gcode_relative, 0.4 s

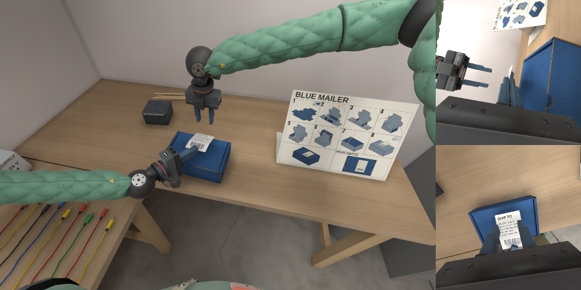R 669 71 201, 0 0 -100, -25 -97 0, 38. L 571 103 143, 71 -70 -4, -5 1 -100, 0. Base. Head 2 48. Camera 142 7 656, 66 2 -75, 3 -100 0

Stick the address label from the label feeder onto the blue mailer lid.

T1 G91 G1 X-6.0 Y1.1 Z-22.3
T2 G91 G1 X0.0 Y0.7 Z-12.3 A0.0 B0.0 C0.0 S0.4
